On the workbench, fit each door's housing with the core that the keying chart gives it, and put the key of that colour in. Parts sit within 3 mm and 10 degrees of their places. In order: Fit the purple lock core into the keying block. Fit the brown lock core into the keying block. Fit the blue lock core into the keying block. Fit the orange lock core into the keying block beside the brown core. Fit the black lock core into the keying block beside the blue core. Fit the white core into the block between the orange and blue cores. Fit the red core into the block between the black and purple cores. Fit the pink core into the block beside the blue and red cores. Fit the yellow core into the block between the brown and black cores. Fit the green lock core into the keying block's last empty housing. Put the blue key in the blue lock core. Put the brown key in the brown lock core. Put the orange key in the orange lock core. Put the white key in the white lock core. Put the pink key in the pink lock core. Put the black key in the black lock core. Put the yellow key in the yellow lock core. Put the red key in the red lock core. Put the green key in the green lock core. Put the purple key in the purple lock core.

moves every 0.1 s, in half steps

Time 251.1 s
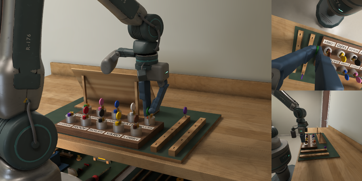C518 R502596496501600500413501550004e444481442

R437448574
R432462580
R429474583502500502500
R427484585
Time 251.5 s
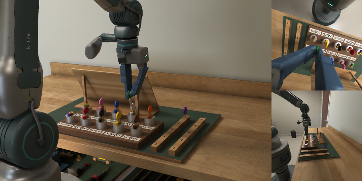C518 R488588513500600499413501550004e440480443

R426492587
R424496587
R424498587
R425502585504500503500
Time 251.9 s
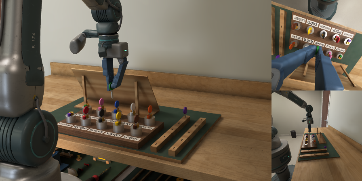C518 R473587531500600499413501550004e440482452

R427506585
R427508585
R427514585
R429522583502498502500
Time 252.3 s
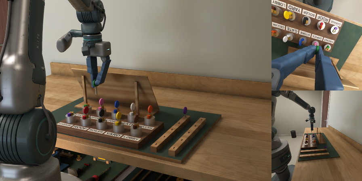C518 R458590549500600500413500550004e439485464

R435536574
R447546562
R467544537
R485536514
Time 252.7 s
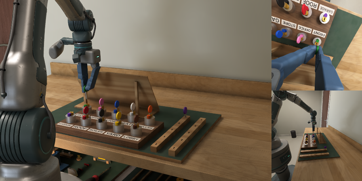C518 R448599561499600500413499549004e437490476

R496520499
R500508498
hold
hold
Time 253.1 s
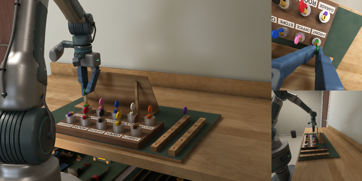C518 R448601561499600500413499549004e437491478

hold
hold
R501496494
hold
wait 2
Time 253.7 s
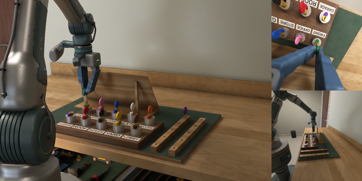C518 R448601560499600500413499549004e437491477

R500502498
R501506496
R501508496
R498508498
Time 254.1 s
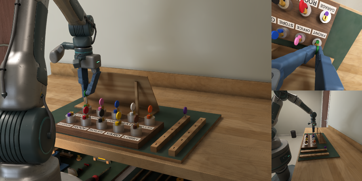C518 R448602560499600500413499549004e437491478

R498506498
hold
hold
hold
R501510496
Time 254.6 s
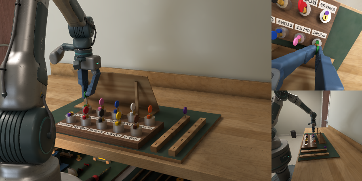C518 R448603560499600501413499549004e437491478

R501522496
R498528498
R498526498
R499516496
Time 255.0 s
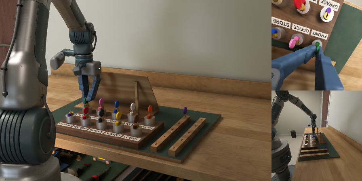C518 R448609560499600500413499549004e438493481

hold
hold
R501504496500500502512
hold
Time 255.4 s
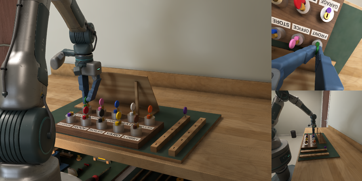C518 R448609560498600500413498549009e438493481

hold
hold
R498498500
R496496499
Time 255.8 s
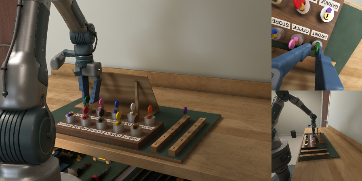C518 R448609560498600500413498549018e438493481

R496484501
R496464499
R500448498
R503448494
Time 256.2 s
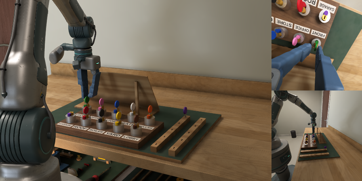C518 R448602560498600501413498549018e437492479

R517460483
R541478464498500500500
R564492444
R581496431496502501500
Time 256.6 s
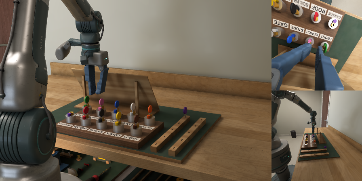C518 R458598552498600500413498549018e439489472

R586496425496502501500
R588498426496500501500
R593498431494500501500
R600498438494500501500
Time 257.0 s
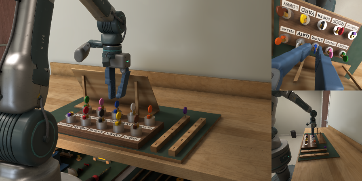C518 R477598538496600496413498550018e445486465

R605498453494500501500
R609498466494500501500
R612500485494500501500
R614500499494500499500
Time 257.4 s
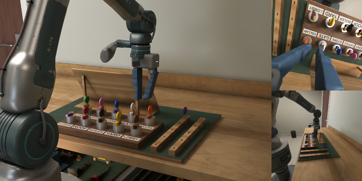C518 R500598532494600493413498550018e455489467

R614498511494500499500
R612498519496500499500
R610498523496500501500
R605500524496500501500
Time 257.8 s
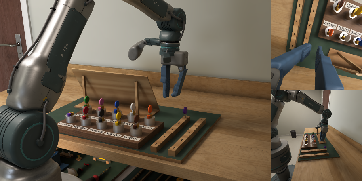C518 R524598537492599489414499550018e469498475

R588506519496500499500
R561514512
R534524506
R512532502
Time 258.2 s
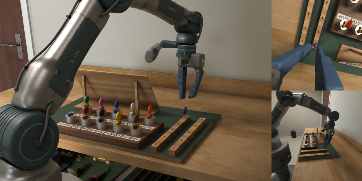C518 R536602539492599488413499550018e479507481

R502526500
R498512500
hold
hold
hold
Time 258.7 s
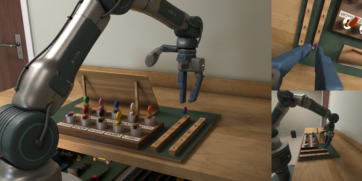C518 R535605540493599488413500550018e479508482

hold
hold
hold
R498498500
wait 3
R501510496
R501522496
R503532496
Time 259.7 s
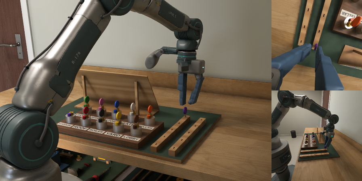C518 R536608540493599488413500550018e480509482

R503532496
R501530494
R501524496500500500500
hold
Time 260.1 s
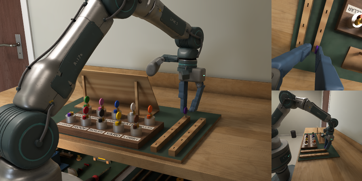C518 R536614539493599488413500550018e482511484

R498502498
R498498498500500500482
hold
hold
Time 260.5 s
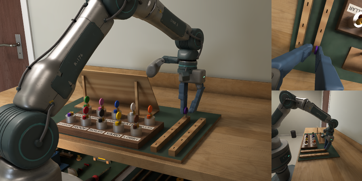C518 R536615539492599487413500550006e482512484

hold
hold
hold
R498478498
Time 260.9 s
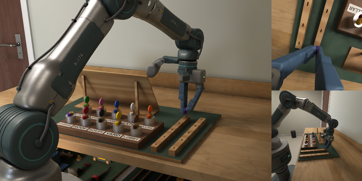C518 R536615539492599487413500550004e482512484

R498454498
R489426496
R475410494
R449414489
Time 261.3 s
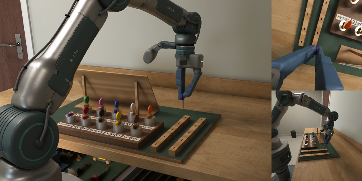C518 R533599538493599488413500550004e478506481

R425430485
R408454482
R398472479
R394488478
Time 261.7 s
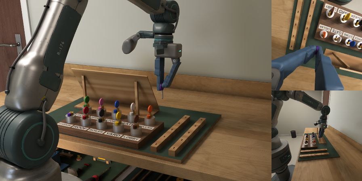C518 R513591535493599488413500550004e465495473

R392494480
R391496484
R392496490502500502500
R391498496
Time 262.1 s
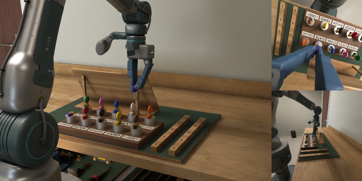C518 R490591532493599488413500550004e452488466

R391498500
R392498504
R393498508
R392498514
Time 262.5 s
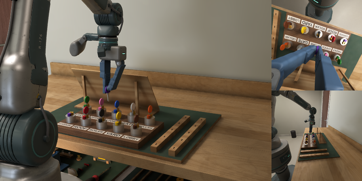C518 R468591534493599488413500550004e443485462

R393498518
R393502518501500504500
R395508519
R406520518
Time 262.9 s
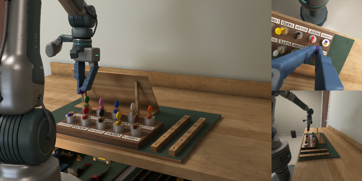C518 R445593538492599488413499550004e437484462

R420532517
R450536510
R479532503
R496518499
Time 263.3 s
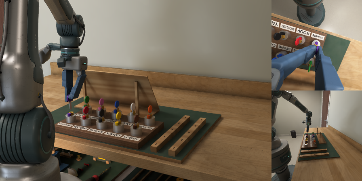C518 R436600540492599488413499550004e434486467

hold
hold
R501500496
R501506496
R501510496
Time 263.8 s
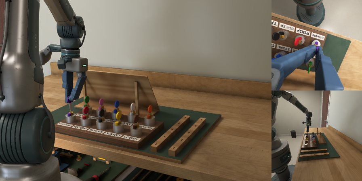C518 R436601540491599488413498550004e434486468

R498510498
hold
R500500498
hold
hold
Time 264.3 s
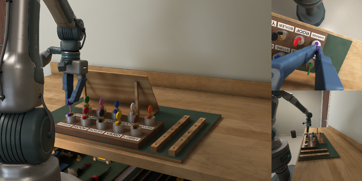C518 R436603540491599488413498550004e434487468

R499510496
R499522496
R501530496
R500526498
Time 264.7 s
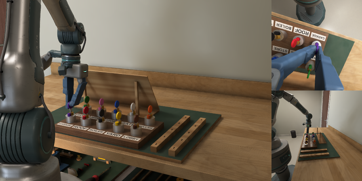C518 R436607540491599488413498550004e434487471

R499516496
hold
hold
R499504496500500500510
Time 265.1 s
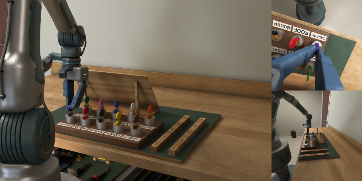C518 R436608540492599489413498550004e434488471

R499504496500500500508
hold
hold
R498496498
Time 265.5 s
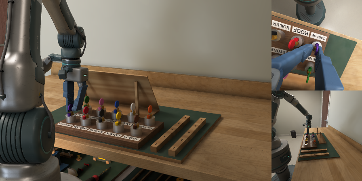C518 R436609540492599488413498550014e434488472

R498494500
R496484501
R498468500
R498444498500500500536
